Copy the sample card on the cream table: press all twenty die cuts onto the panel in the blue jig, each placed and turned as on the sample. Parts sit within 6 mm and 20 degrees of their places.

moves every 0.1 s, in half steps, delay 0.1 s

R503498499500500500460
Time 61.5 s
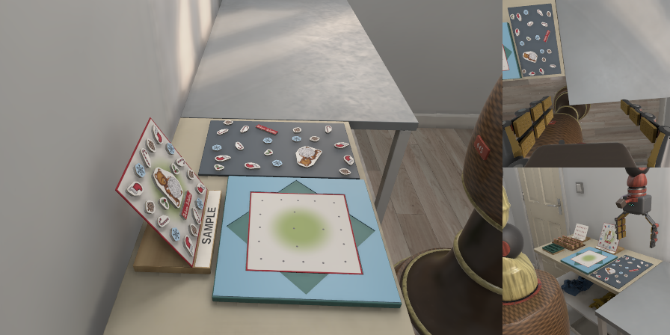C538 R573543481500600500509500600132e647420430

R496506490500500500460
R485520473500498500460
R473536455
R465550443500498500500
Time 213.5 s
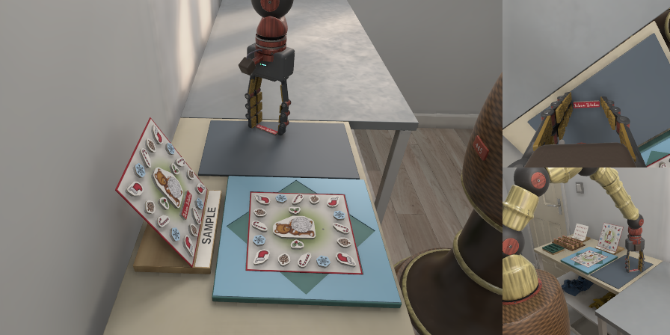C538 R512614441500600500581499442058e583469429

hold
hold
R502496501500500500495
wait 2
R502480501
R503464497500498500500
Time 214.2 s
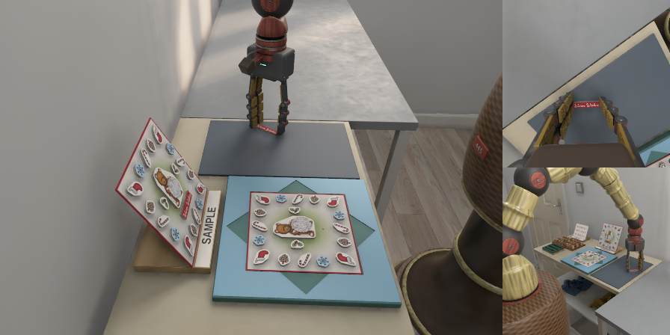C538 R512614441500600500581499442056e583469429

R506464479500484500500
R513478456500464500500
R516486433500448500500
R517484419500438500500
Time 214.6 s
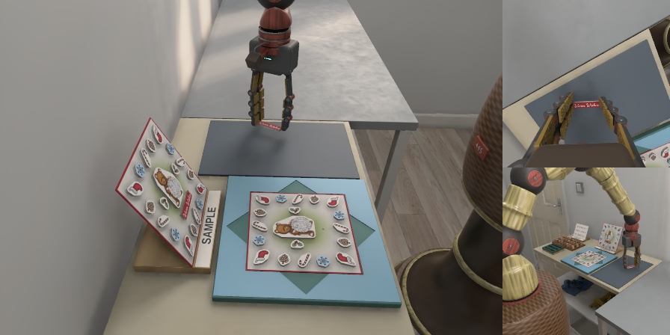C538 R513608435500600500590500456056e586464426

R522486412498434499500
R522484414498432499500
R521488416498432499500
R519490415497432501500
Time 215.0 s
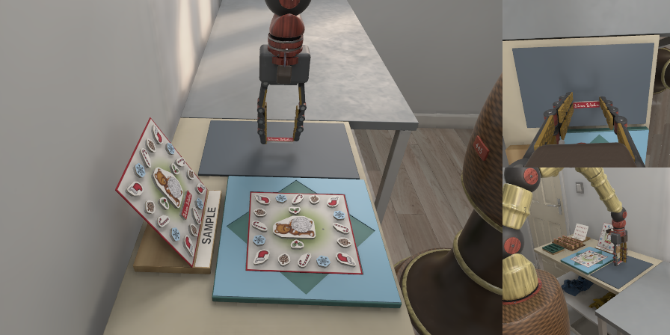C538 R517606417500600500600500502056e588460417

R521494416497432501500
R521492416497432501500
R521494416498432499500
R521498416498434499500
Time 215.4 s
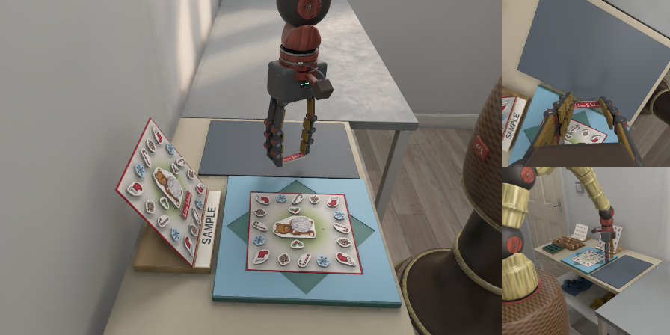C538 R520605400500600500587501549056e591458407

R521500416498434499500
R521502416498432499500
R521504416497432501500
R521506416497432501500
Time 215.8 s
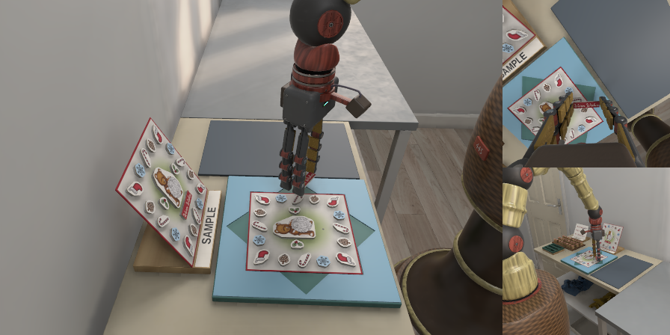C538 R524606382500600500554500584056e592458398

R523508415497434501500
R520508418499436502500
R516506438500454500500
R512502460498474499500
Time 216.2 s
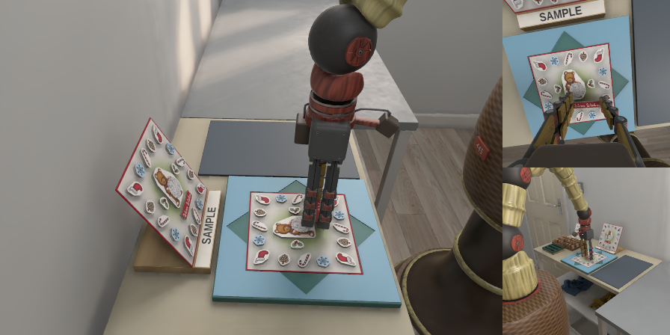C538 R528608364500600500511500599056e594460388

R506498481
hold
R501496503
Re490500494
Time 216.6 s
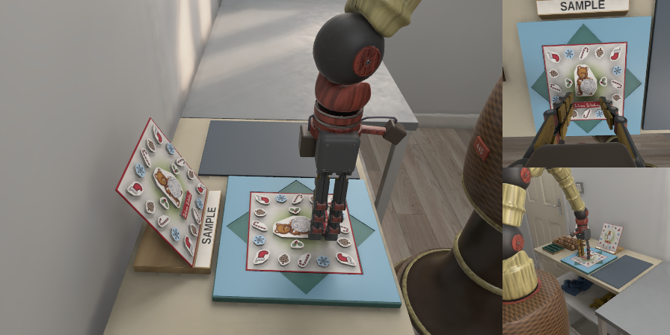C538 R529609360500600499504501600056e594460385

hold
hold
R504504501
R502512501500498500500
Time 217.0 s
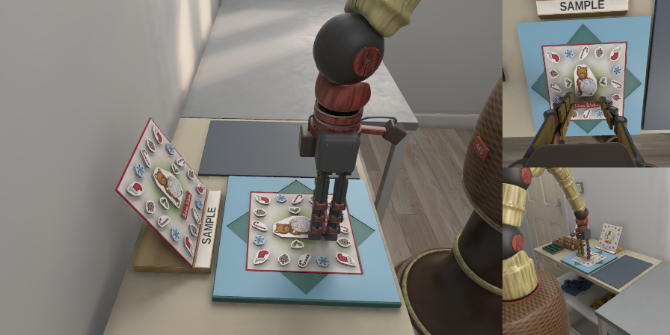C538 R529609360500600499504501600056e594460385

R501514503
R501510503499498502510
R503504503499500502509
R504500501
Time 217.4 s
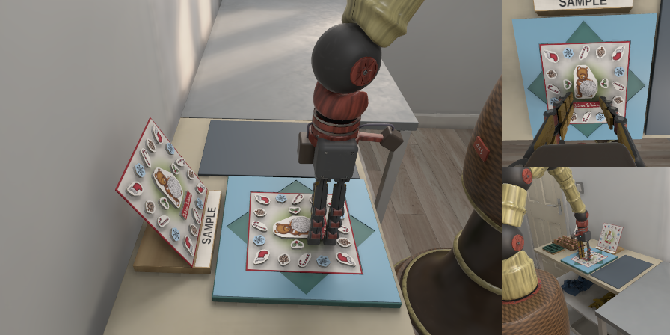C538 R529612360500600499503501600056e593462385

hold
hold
hold
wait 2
R504488501
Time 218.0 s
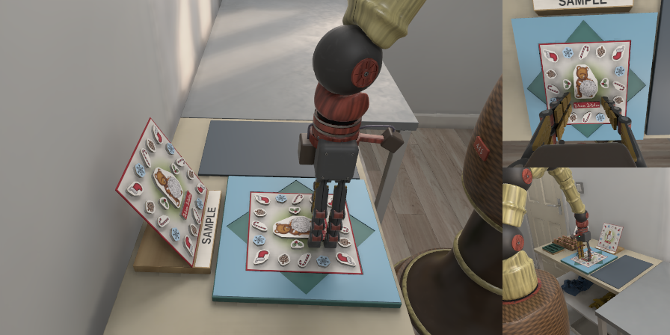C538 R529612360500600499503501600065e592462384

R503480499
R504480484
R506486468496500500500
R508496458
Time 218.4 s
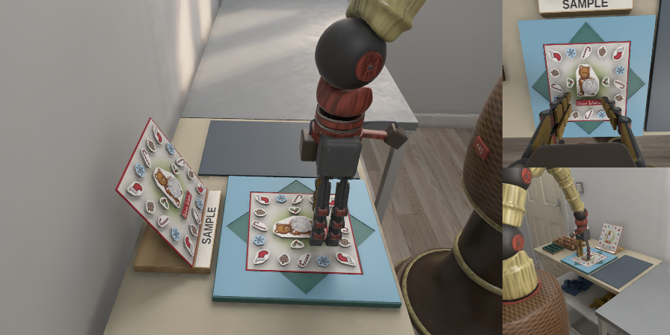C538 R529610358500600498503502600065e594461384

R509502461496500500500
R508510475
R504512491
R502508501
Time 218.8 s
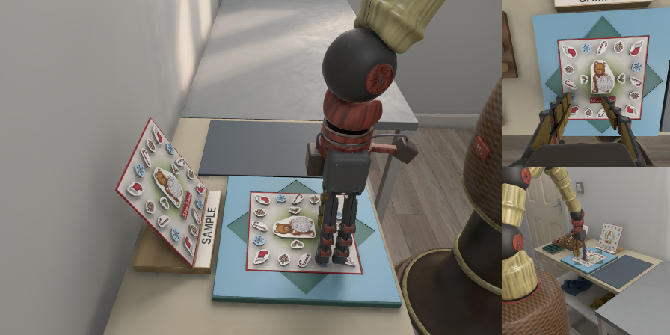C538 R530611351500600496503504600065e594462381

hold
hold
hold
R502490501500500500500
